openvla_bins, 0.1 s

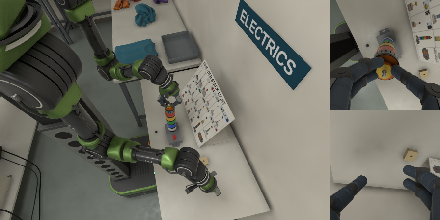R 189 292 721, 35 32 88, -53 -70 47, 56, tips 0 -37 145, 12 37 147, -12 36 147. L 22 -28 826, 5 54 84, 97 18 -17, 14, tips 0 18 144, 12 -10 145, -12 -17 146. Base. Camera 947, -9 -56 -83

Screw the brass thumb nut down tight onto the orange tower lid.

128 128 128 128 128 128 114 128 128 128 128 128 128 128 128 128 128 128 128 127 126 125 1 128 128 128 128 128 128 128 128 128 128 128 128
